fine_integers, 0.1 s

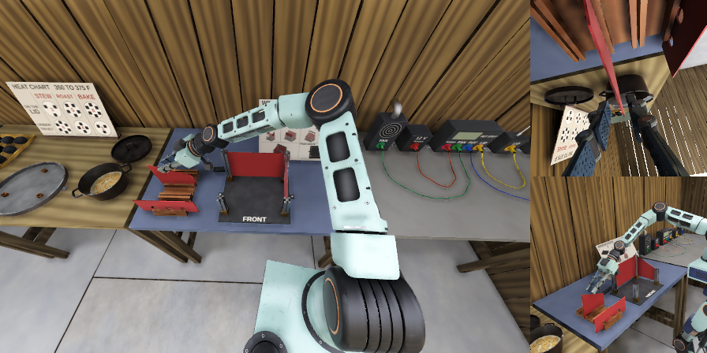R 374 616 162, -11 82 -56, -99 -16 -5, 26. Head 11 54. Camera -8 149 728, 58 11 -81, 19 -98 0
37433,61597,16215,-17908,14830,9035,2599,1921,9437

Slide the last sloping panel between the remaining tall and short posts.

37537,61603,14190,-17914,14825,9033,2600,1920,9434
